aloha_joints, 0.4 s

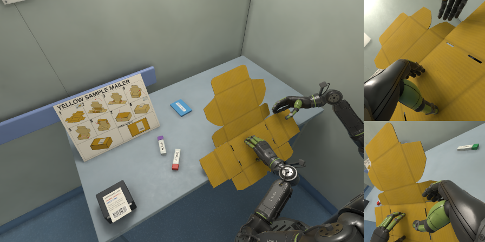R joints 25 30 -4 102 75 -71 47, 518 -160 917, -6 91 -41, 98 -1 -18, 62, tips 15 8 125, 21 85 125, 4 85 125, -12 87 122, -27 88 109. L joints 24 20 -64 116 -35 -73 61, 472 14 802, 61 0 -79, -78 14 -61, 87, tips 15 4 125, 21 -98 126, 4 -98 125, -13 -99 122, -28 -98 106. Torso joints 341. Base. Camera 123 569 1687, 59 -30 -75, -50 -87 -5
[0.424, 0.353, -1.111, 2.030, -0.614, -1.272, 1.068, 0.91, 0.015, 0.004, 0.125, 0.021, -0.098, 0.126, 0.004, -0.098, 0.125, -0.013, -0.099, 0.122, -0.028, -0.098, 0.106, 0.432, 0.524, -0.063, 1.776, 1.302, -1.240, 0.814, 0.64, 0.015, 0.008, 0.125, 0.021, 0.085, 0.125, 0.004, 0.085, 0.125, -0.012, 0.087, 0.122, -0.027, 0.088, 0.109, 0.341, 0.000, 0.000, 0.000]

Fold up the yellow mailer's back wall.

[0.422, 0.356, -1.113, 1.998, -0.625, -1.248, 1.088, 0.76, 0.015, -0.002, 0.126, 0.021, -0.098, 0.125, 0.004, -0.095, 0.126, -0.012, -0.099, 0.122, -0.028, -0.099, 0.106, 0.440, 0.520, -0.068, 1.758, 1.302, -1.238, 0.804, 0.64, 0.015, 0.008, 0.125, 0.021, 0.085, 0.125, 0.004, 0.085, 0.125, -0.012, 0.086, 0.122, -0.027, 0.088, 0.109, 0.341, 0.000, 0.000, 0.000]
